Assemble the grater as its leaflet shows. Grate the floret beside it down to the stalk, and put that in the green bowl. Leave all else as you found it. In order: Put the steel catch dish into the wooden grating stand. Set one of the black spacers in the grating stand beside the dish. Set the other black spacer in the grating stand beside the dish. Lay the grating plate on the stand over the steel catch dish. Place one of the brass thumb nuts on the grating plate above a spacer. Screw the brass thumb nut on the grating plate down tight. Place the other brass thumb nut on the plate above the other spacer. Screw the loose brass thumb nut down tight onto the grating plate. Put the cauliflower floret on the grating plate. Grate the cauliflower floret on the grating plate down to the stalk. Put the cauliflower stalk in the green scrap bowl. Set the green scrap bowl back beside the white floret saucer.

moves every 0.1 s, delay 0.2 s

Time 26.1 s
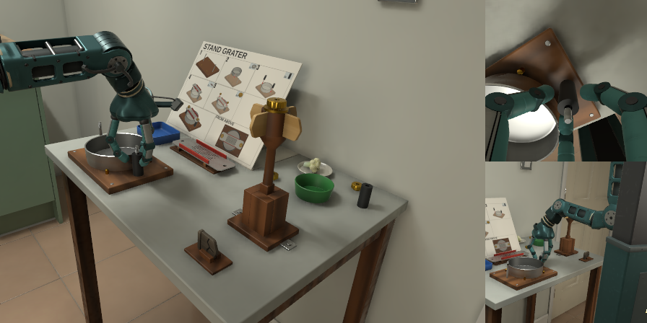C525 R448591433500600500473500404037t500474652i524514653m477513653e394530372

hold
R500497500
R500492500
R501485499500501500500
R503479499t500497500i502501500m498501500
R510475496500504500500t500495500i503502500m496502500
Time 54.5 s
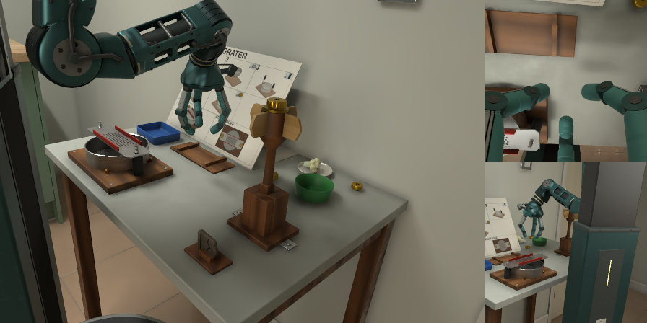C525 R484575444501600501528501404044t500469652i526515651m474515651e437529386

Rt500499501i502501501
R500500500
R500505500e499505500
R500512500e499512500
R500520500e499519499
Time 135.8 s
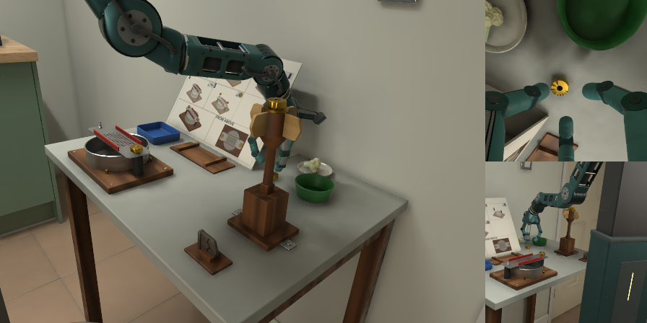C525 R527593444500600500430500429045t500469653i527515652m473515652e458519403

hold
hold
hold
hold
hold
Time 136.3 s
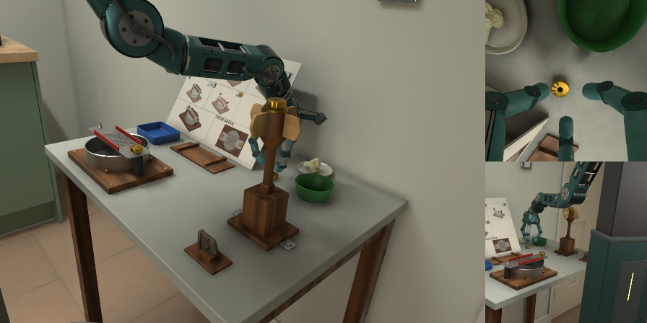C525 R527593444500600500430500429045t500469653i527515652m473515652e458519403

R501502502
R501505504
R500510506
R500514506
R501517504
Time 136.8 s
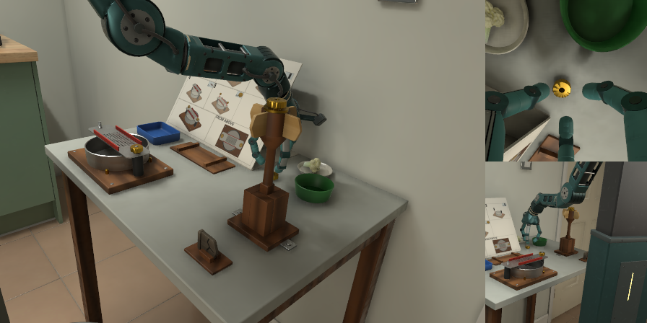C525 R527595445500600500430500429045t500469653i527515652m473515652e459518404

R501519502
R501516500
R500510500
R500504499
hold
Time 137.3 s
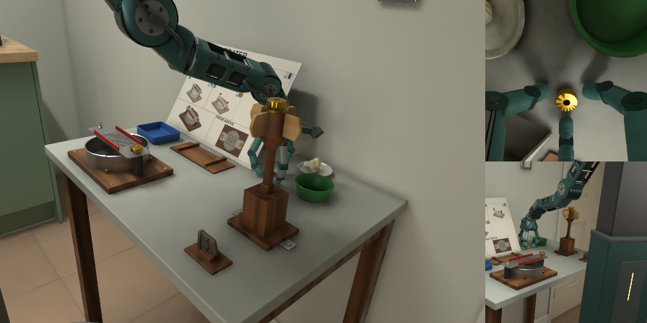C525 R528603447500600500430500429045t500469653i527515652m473515652e463515407

hold
hold
Rt500505500i496498500m504498500
hold
Rt500505500i496498500m504498500
Rt500505500i496498500m504498500
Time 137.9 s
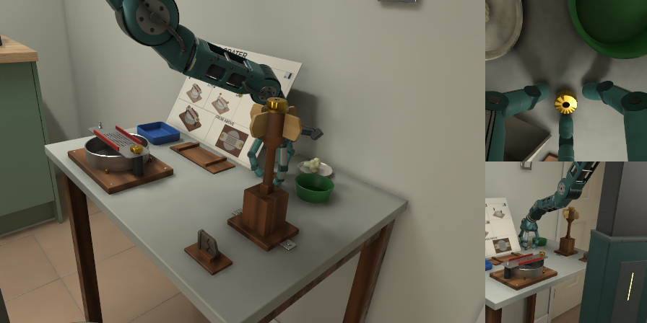C525 R528604446500600500430500429041t500471653i525514652m475515652e463515407

Rt500505500i496498500m504498500
Rt500505500i496498500m504498500
Rt500505500i496498500m504498500
Rt500505500i496498500m504498500
Rt500506500i496498500m504498500
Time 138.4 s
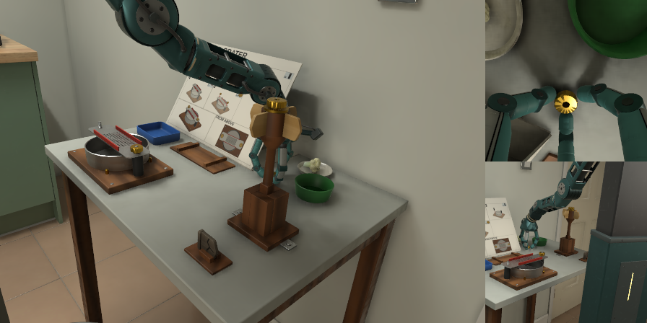C525 R528603446500600500430500429028t500479653i519511652m480511652e463515407

Rt500502500i499499500m501500500
Rt500505497i494496497m506497497
Rt500509495i489493494m511494494
Rt500512494i486492492m514492492
Rt500511495
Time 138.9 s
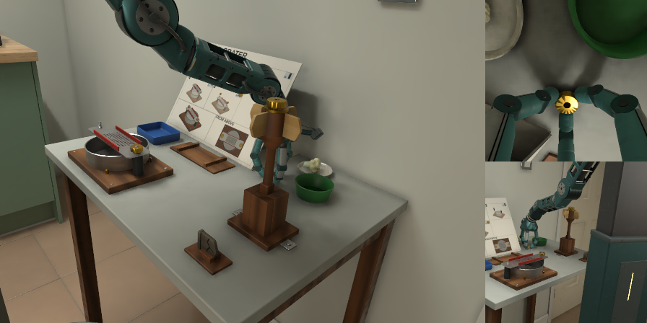C525 R528603446500600500430500429023t500481653i517510653m483510652e463515407

Rm513493493
hold
Ri487493494
hold
hold
R500496501
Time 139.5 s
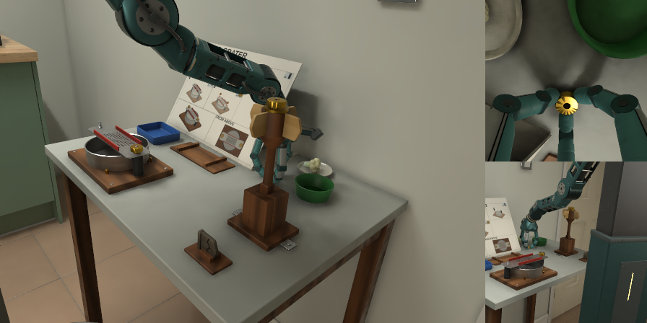C525 R527604446500600500430500429021t500482652i517510652m483510652e463515407

R499491501
R496482500500497500500
R491473498500494500500
R483463497500488500500
R474454496500482500500
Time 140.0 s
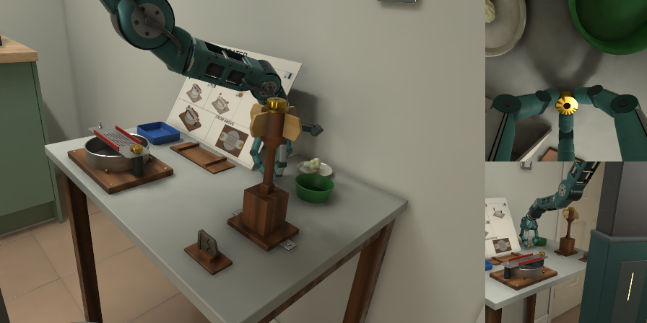C525 R527600447500600500431500428021t500482652i517510652m483510652e461517406

R466449496500475500500
R459449497500469500500
R456455501500464501500
R456464507500461501500
R457475515499457501500
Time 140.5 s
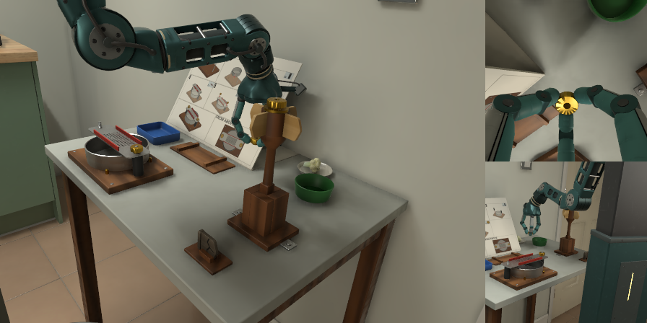C525 R510575445501600500466501406021t500482652i517510652m483510652e445525398

R458485522499454501500
R459492527500451501500
R460498531500450502500
R462504536500450502500
R466507541500450501500
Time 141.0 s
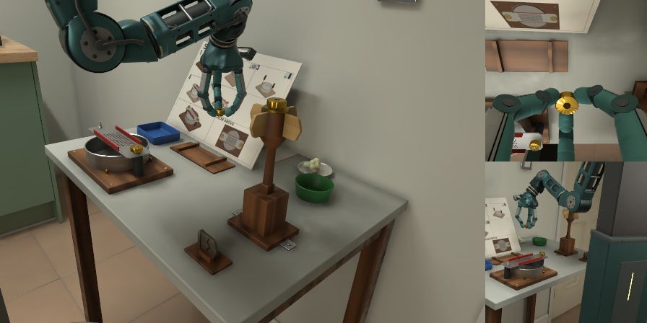C525 R491566452501600500534499406021t500482652i517510652m483510652e443525400

R471512547500451501500
R478515550500454501500
R485516548500461501500
R490515542501468501500
R493511530501478501500
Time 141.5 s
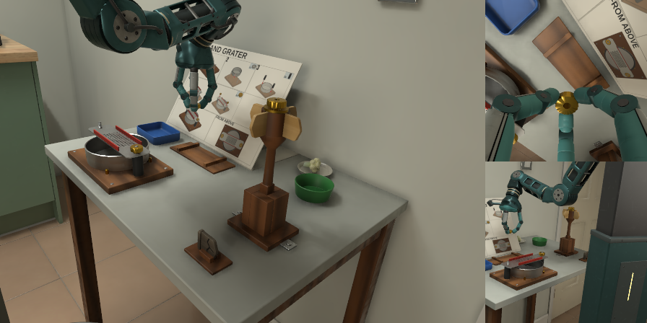C525 R474571475500600499596499472021t500482652i517510652m483510652e449516422

R495507518501486500500
R498504508501493500500
hold
hold
hold
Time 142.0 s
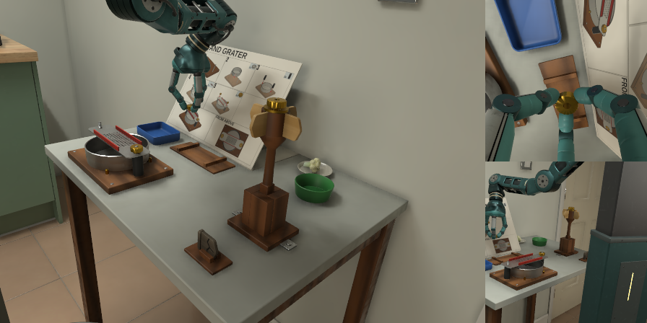C525 R471576487500600500600500501021t500482652i517510652m483510652e452508433

hold
B493500500
B481500500
B466500500
B454500500
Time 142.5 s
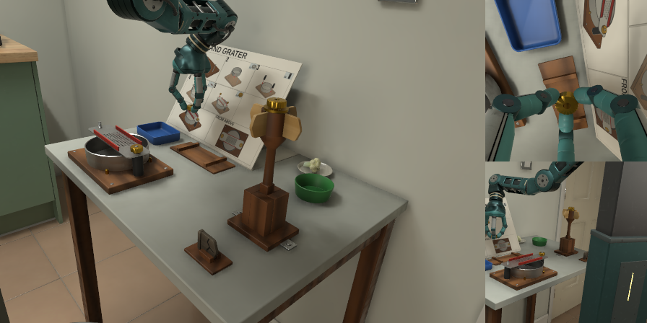C525 R470576486499600500600501501021t500482652i517510652m483510652e449508432

B444500500
B437500500
B434500500
B434500501
B438500501
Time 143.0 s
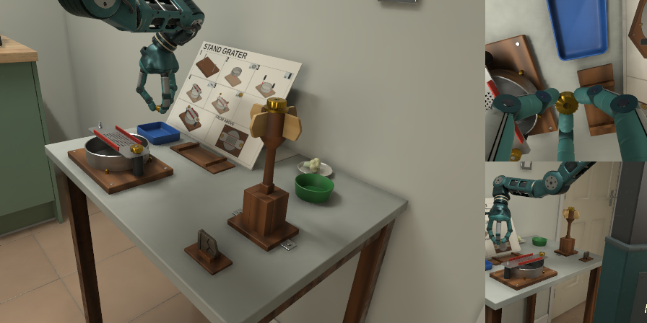C525 R448576479500600500600500501021t500482652i517510652m483510652e429508425

B444500500
B454500500
B466500500
B479500500
hold
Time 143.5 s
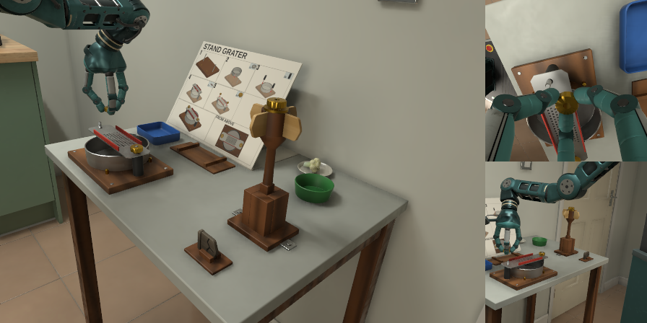C525 R417575468500600500600500501021t500482652i517510652m483510652e398508414

hold
hold
hold
hold
Ri486493493m513493494
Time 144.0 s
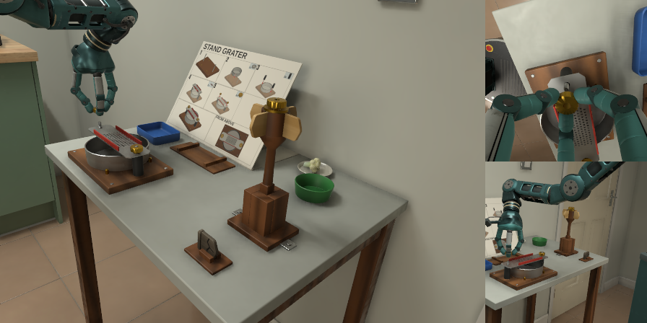C525 R415576467500600500600500501021t500482652i517510652m483510652e396508413

hold
hold
hold
R501503500
R500506500
